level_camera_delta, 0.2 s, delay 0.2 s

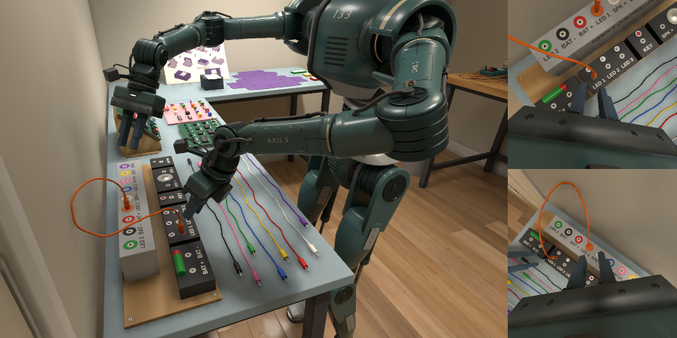R -290 312 698, -26 87 -43, -93 -10 36, 22. L -135 429 594, -46 87 14, 45 10 89, 22. Base. Camera 1365, 0 48 88, 100 0 0

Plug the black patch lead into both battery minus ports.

R518527594543482497507 L532490485470519469508 B500500500
